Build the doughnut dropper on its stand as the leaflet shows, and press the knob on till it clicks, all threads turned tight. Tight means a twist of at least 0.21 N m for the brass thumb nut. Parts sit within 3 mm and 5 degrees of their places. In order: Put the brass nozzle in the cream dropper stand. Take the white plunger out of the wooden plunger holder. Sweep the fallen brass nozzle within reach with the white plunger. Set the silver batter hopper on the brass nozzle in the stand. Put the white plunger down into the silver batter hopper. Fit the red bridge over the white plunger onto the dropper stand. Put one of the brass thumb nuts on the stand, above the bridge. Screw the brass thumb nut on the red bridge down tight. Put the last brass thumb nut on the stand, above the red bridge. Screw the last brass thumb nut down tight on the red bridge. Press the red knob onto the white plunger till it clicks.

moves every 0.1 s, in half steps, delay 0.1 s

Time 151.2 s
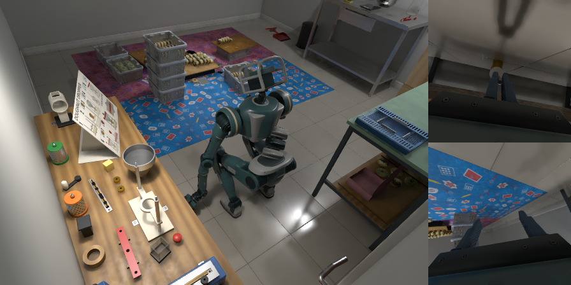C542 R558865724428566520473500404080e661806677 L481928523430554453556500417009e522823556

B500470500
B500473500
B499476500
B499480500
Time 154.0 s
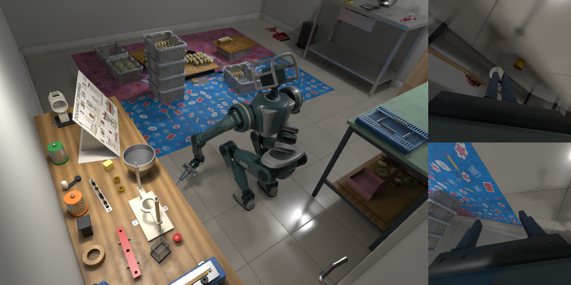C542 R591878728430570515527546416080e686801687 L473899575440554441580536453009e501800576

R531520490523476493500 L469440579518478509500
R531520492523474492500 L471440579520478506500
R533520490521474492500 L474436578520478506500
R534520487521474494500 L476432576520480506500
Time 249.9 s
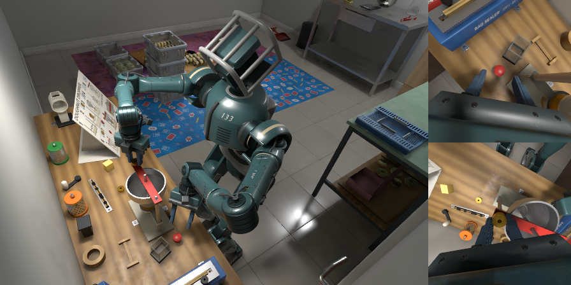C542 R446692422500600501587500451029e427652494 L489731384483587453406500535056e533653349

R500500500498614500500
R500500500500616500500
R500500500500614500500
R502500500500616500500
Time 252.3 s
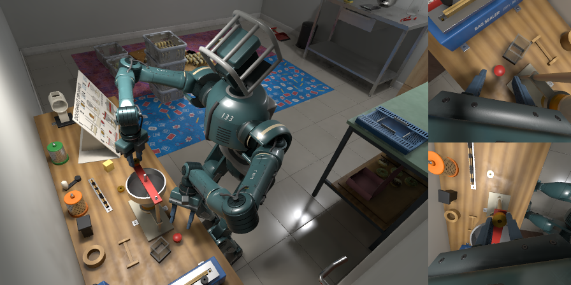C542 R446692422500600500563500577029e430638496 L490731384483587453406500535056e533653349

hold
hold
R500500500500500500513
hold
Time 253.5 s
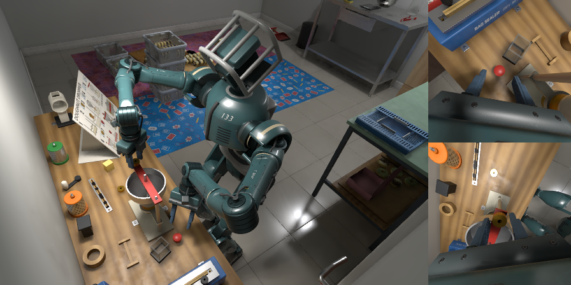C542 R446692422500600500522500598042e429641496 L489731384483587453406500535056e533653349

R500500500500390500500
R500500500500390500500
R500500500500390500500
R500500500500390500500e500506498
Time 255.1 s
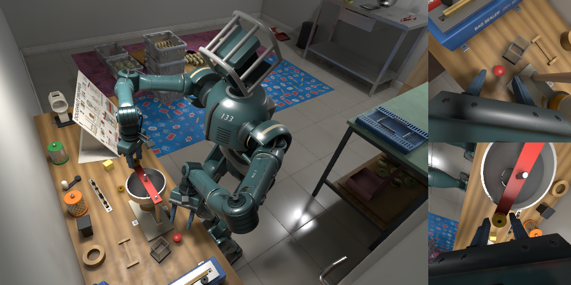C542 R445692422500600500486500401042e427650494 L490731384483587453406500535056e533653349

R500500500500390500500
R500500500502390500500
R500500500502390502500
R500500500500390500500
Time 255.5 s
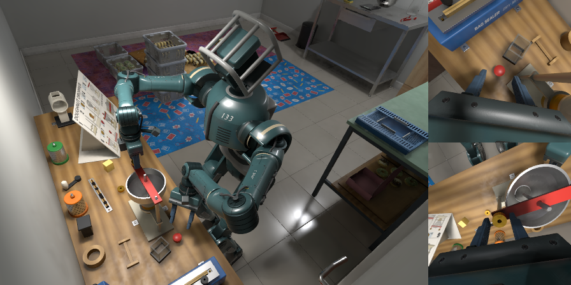C542 R445692422500600501562501421042e427652493 L489731384483587453406500535056e533653349

R500500500500390500500
R500500500500424500500
R502500500500464500500
hold
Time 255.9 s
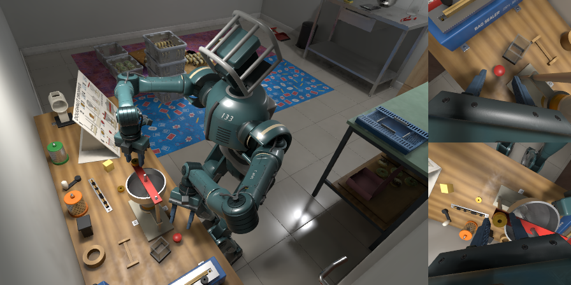C542 R446692422500600500597500474042e427653493 L489731384483587453406500535056e533653349

R500500500500500500460
R500500500500502500460
R500500500500500500460
R500500500500500500467
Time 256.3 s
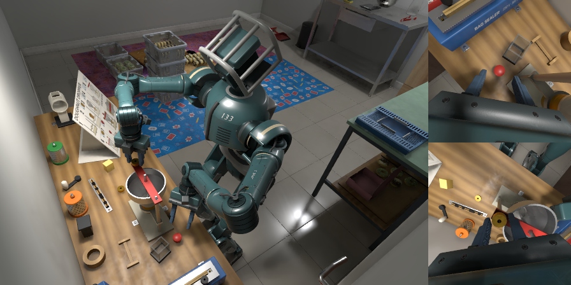C542 R446692422500600500597500475030e427653493 L489731384483587453406500535056e533653349

R500500500500502500500
R500500500500534500500
R500500500500578500500
R500500500500606500500e501486504
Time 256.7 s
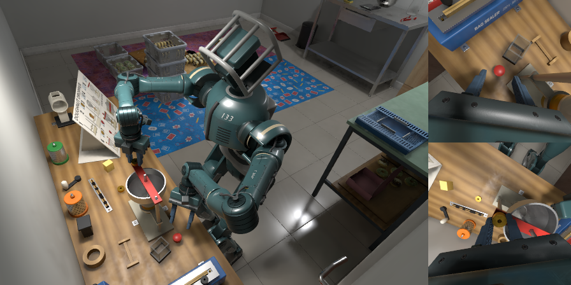C542 R446692422500600500592500460029e427653493 L489731384483587453406500535056e533653349

R500500500500614500500
R500500500500614500500
R502500500500616500500
R502500500498614500500
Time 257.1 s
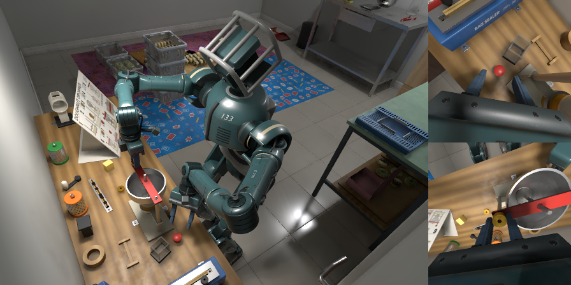C542 R445692422500600501532501405029e428650494 L489731384483587453406500535056e533653349

R502500500498614500500
R502500500498614500500
R502500500498614500500
R502500498498616500500
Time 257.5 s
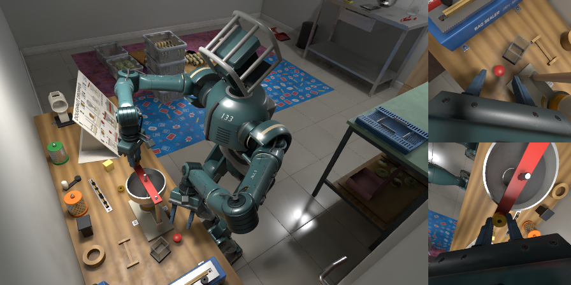C542 R445692422500600501461501408029e428649494 L489731384483587453406500535056e533653349

R502500498498616500500e501486504
R502500498498614500500
R502500498498616502500
R502500498498614502500
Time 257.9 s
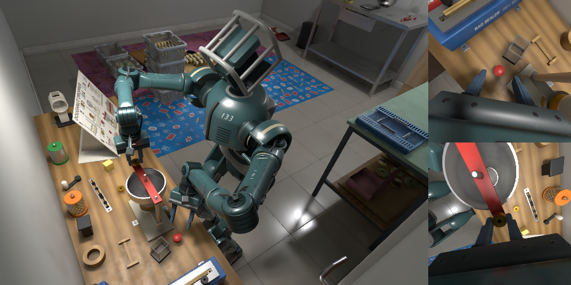C542 R446692423500600501403501477029e428647495 L489731384483587453406500535056e533653349

R500500498498616502500
R500500498498614502500
R500500498498614502500
R500500498498602502500e504482501
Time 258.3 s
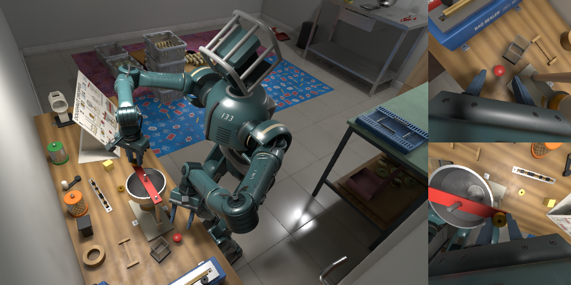C542 R446692423500600501418500557029e428645495 L490731384483587453406500535056e533653349

R500500498500586502500
R500500498500572502500
R500500498500568502500
R500500498500548500500
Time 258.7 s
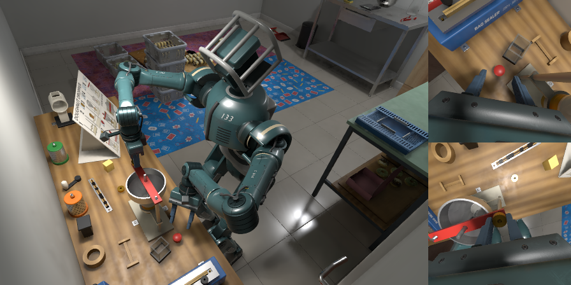C542 R446692422500600500464499593029e429642495 L489731384483587453406500535056e533653349

R502500500500524500500
hold
hold
R500500498500500500518
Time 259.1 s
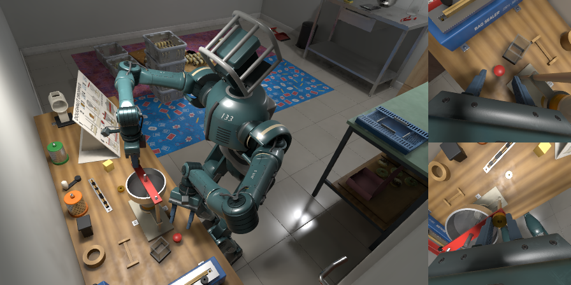C542 R446692422499600501480499598028e429642495 L489731384483587453406500535056e533653349

hold
R500500500
hold
hold
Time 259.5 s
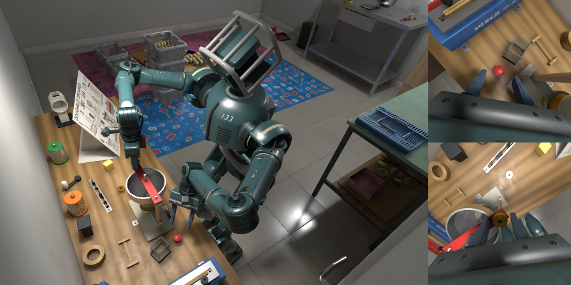C542 R446692422499600501480499598046e429642495 L490731384483587453406500535056e533653349

hold
R498480500
R491458506498498502504
R469448516493488507500
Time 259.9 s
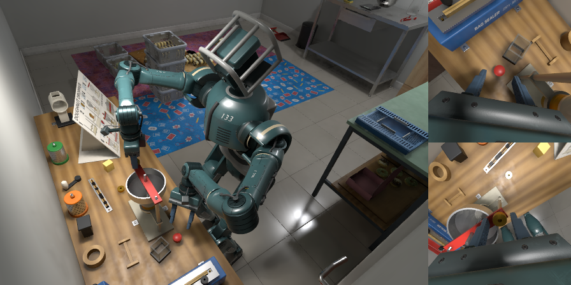C542 R445688423499600500479499598048e429640496 L489731384483587453406500535056e533653349

R446454529490478512500
R435468535489474516500
R437486533487472519500
R450516528485472519500
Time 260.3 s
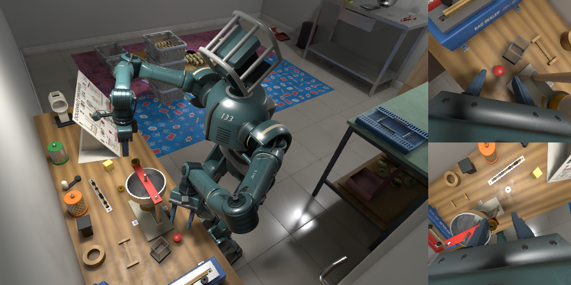C542 R433681429489599491462504592050e427639508 L489731384483587453406500535056e533653349

R462544524486472521500
R475572519488472521500
R484588513487470519500
R488598512487470519500e495548548
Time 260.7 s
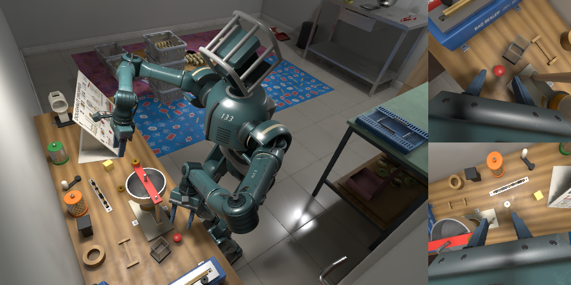C542 R427695433478595477442506581050e425647520 L490731384483587453406500535056e533653349

R491600514485470519500e499546549
R491598514485472519500
R490596512485472519500
R490592512487472519500
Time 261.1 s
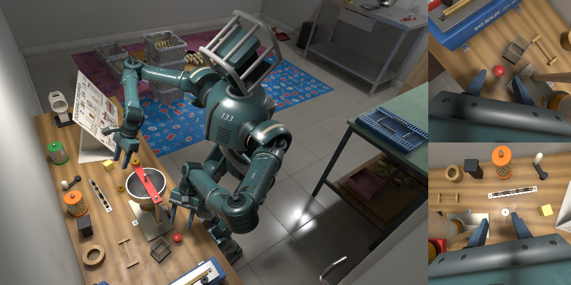C542 R424716436471588462426504567050e425658530 L490731384483587453406500535056e533653349

R492586512489474516500
R494564509490480512500
R495544505494488509500
R496522503497494505500
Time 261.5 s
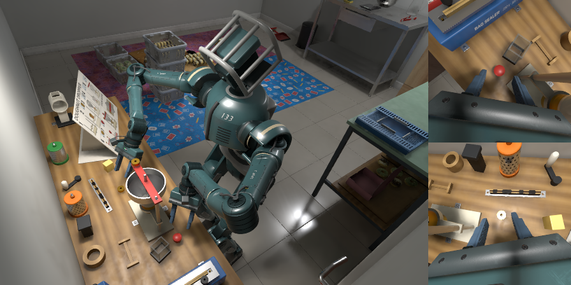C542 R423730438470582452416501554050e427666536 L489731384483587453406500535056e533653349

R498508500
hold
R500500500
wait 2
R497514494e498502488 L497514494
R493530487e495508485 L493530487
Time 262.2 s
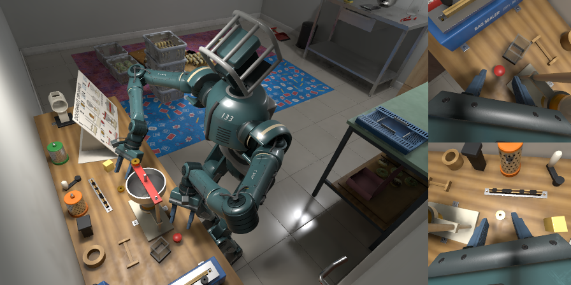C542 R423731438470582451416501554050e427667536 L489731384483587453406500535056e533654349

R490546480500498502500e495520474 L490548480
R489554476e496528468 L489556476
R492554481e499530472 L492556479
R495550487e500526478 L495552485
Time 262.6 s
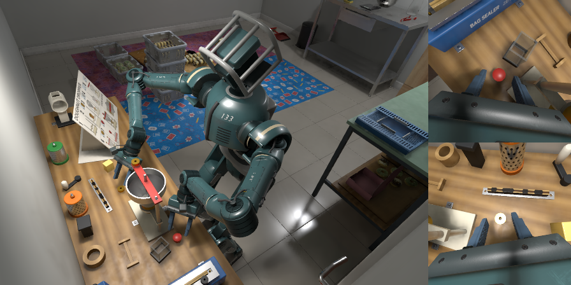C542 R421741434469582451415500553050e426672530 L487742380483587453406500534056e533660349

R497538494 L497538494
R498530498 L500530498
R500518500 L500516500
L500506500
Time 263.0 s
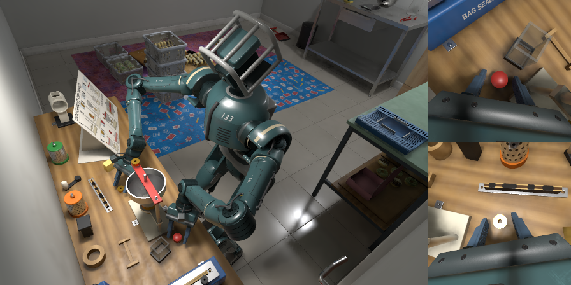C542 R420749433469582451415500553050e427676528 L487749379483587453406500534056e532664349

hold
hold
R500500500500500500460 L500498500500500500460
R500500500500500500460 L500498500500500500460
R500500500500500500460 L500500500500500500460
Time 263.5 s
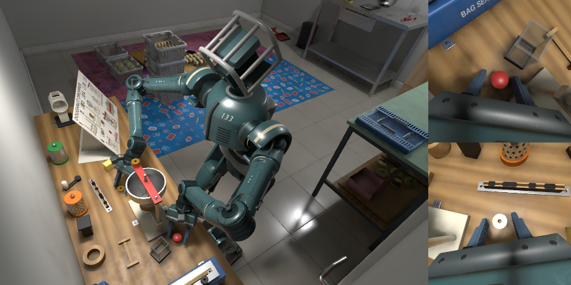C542 R420749432469582451415500553044e427676528 L487749379483587453406500535051e532664349

R500500500500500500460 L500500500500500500460
L500500500500500500462
hold
hold
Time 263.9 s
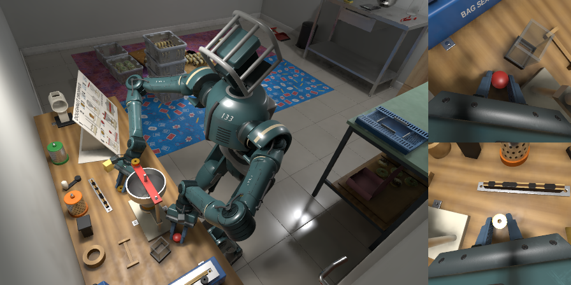C542 R420749432469582451415500553029e427676528 L487749379483587453406500535032e532664349

hold
R500476500 L500478500
R500452500 L502452498500502500500
R502426498e495460507 L506430491500508500500e532450486
R505414495e495452507 L514418479500516500500e557440481
R507400493e497448507 L520408468500524500500e589438477
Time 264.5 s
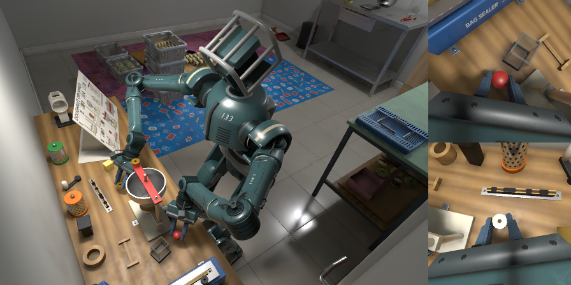C542 R420738432469582451415500553029e426668530 L487738377481587454408500539032e539654347

R509394492e497448505 L523406461500528500500e610442479
R511390492e498448502 L525404459500532500500e628452485
R510390490500498500500e500448500 L527404458500532500500e634468496
R510390490e502450498 L527404458500532500500e635488504
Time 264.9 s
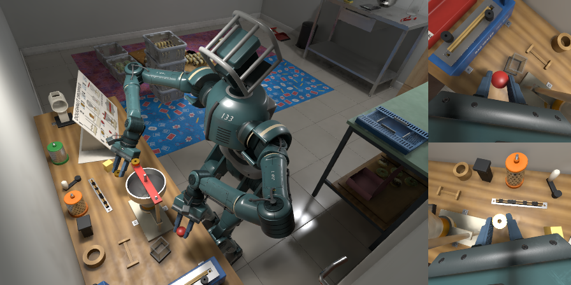C542 R422716431469582451415500553029e426657530 L492718369471586459418500557032e565644344

R512390489e503450493 L527404458500532500500e627504514
R521392482500498500500e503448483 L527404458500534498500
R532400474500496500500 L527404458500534498500
R546412463500496500500 L525404459500532500500
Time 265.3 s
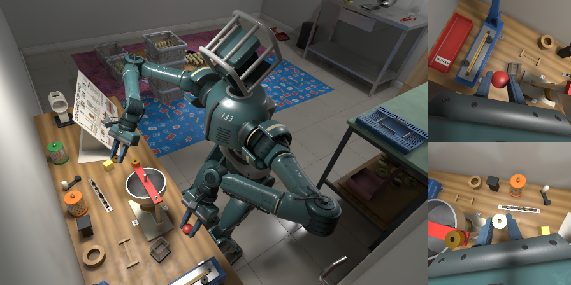C542 R426692427470582451414500551029e426647527 L498697360462586467434500575032e590647347

R560426450500494500500 L527404458500532500500
R574446441500492500500 L531412470500534500500
R581466433500490500500e508464417 L531422484500532500500
R585484433500490500500e514470414 L530452506500524500500
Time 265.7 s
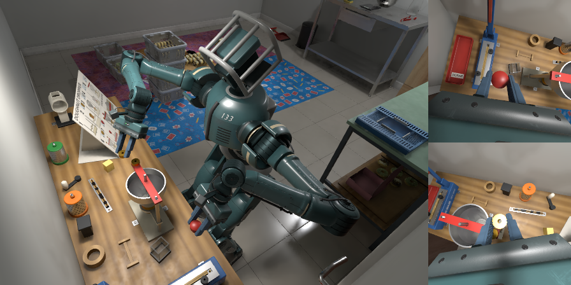C542 R437679418472582450412500548029e427640516 L503680353456586475451500587032e599652350

R588492430498488500500e519474411 L525480522500518498500
R589500432498488500500 L514498520
R586508430500490500500
R579526436500490498500
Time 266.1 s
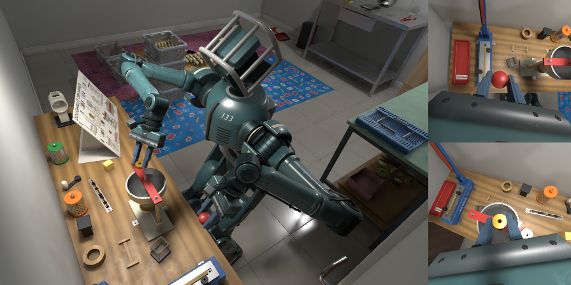C542 R456677404476582448409499541029e431634497 L508673355454587481463500593032e602655352

R569540446500492498500
R550540462498494500500
R530532478498496500500
R515520491
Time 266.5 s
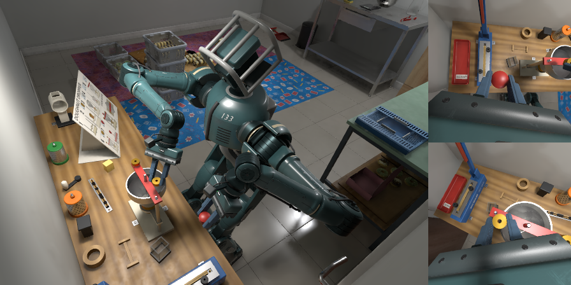C542 R471685392479582446406499535029e436637480 L508673355454587481463500593032e602655352

hold
hold
R500500500
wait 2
R500500498
R497500493
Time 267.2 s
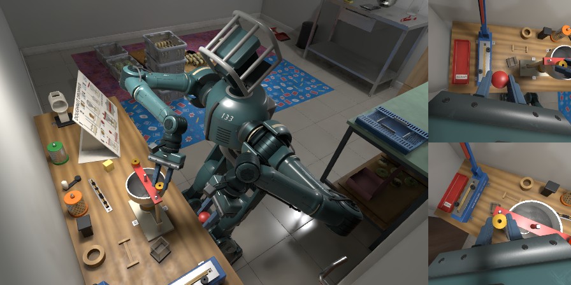C542 R472687391480582446406500535029e436638479 L508673355454587481463500593032e602655352

R496502491
R496502489
R496502489
R494502491
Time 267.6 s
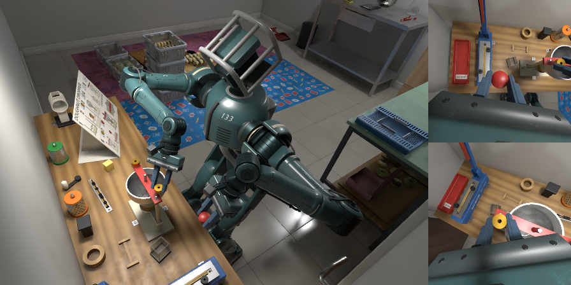C542 R471687388480582446406500535029e437638478 L508673355454587481463500593032e602655352

R494502491
R496502489
R496502489
R496502491
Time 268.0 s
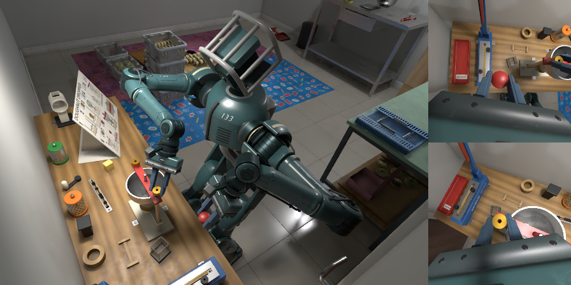C542 R470688386480582446406500535029e437639477 L508673355454587481463500593032e602655352

R496502491
R497502493
R497504496
R500506500
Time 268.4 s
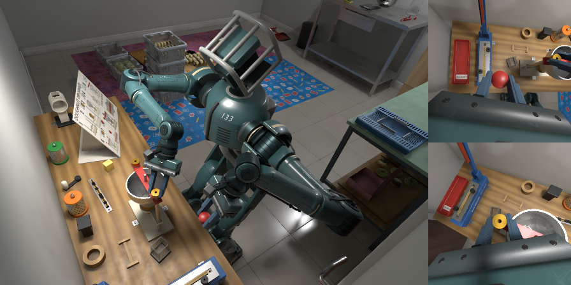C542 R470688385480582446406500535029e438640476 L508673355454587481463500593032e602655352

R500508502
R500510500
R500512500
R500512500
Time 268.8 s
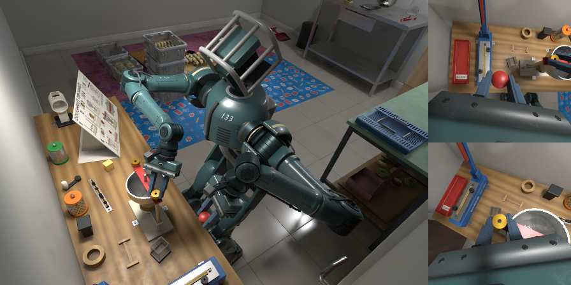C542 R470691385480582446406500535029e437641476 L508673355454587481463500593032e602655352

R502512500
R502514500
R500500500500500500500
hold
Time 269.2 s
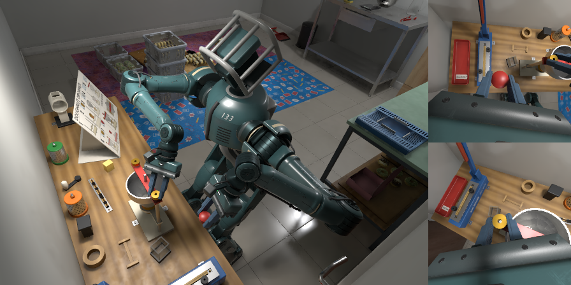C542 R470691385479581445406500535029e437641476 L508673355454587481463500593032e602655352

hold
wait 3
R500500500502500500513
R502500500
hold
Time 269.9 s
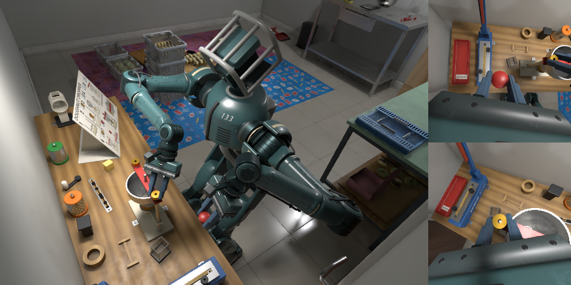C542 R470691385479582446406500535036e437641476 L508673355454587481463500593032e602655352

R500500500
hold
R498502500509500496500
R500504500523500492500
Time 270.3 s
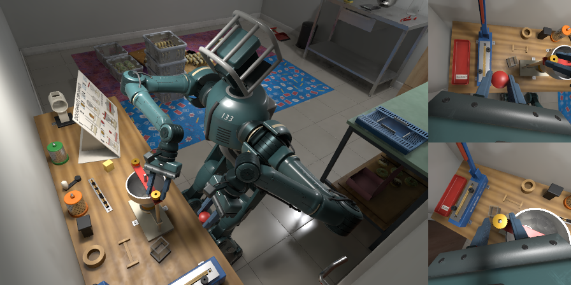C542 R470691385480583448406500535042e438641475 L508673355454587481463500593032e602655352

R502502500530500488500
R502502502532498488500
R501502504530498488500
R501502504530500488500
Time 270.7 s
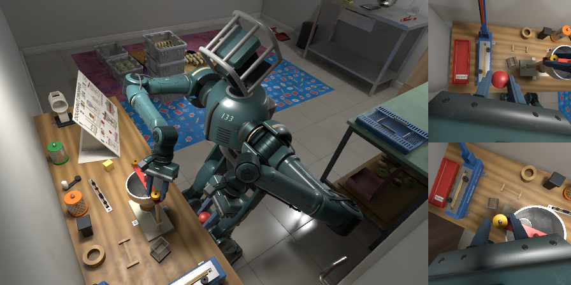C542 R470691385488594468406500534042e442641470 L508673355454587481463500593032e602655352

R500502502533500490500
R500502502533500490500
R500500502532500488500
R501498504530500488500
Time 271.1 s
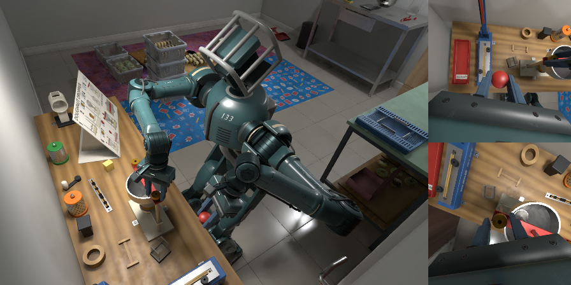C542 R470691386497600491406500534042e448642462 L508673355454587481463500593032e602655352

R502498502523470493500
R500500502510426498500
R500500500500400500500
R498500500498392500500
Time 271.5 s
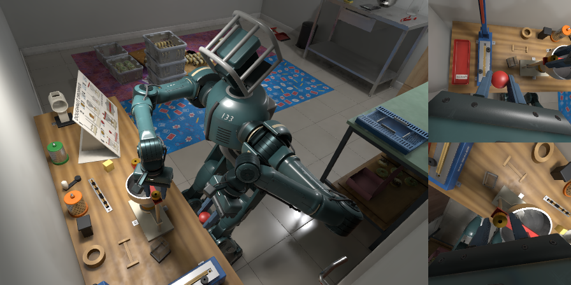C542 R470691386501600501400501491042e451644458 L508673355454587481463500593032e602655352

R500500500500394500500
R500500500500392500500
R500500500500392500500
R500500500500392500500
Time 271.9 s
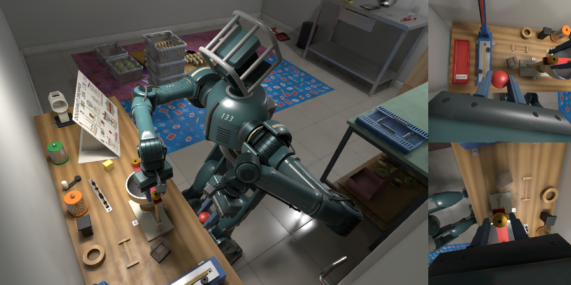C542 R470691386500600501436501423042e451645458 L508673355454587481463500593032e602655352

R500500500500394498500
R500500500500394498500
R500500500500392498500
R500502500500392500500
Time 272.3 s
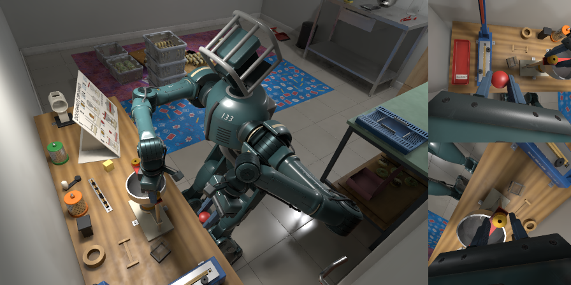C542 R470691386501600501509501400042e451646458 L508673355454587481463500593032e602655352

R500502500498394500500
R500500500498392500500
R500498500500394498500
R500500500500394500500
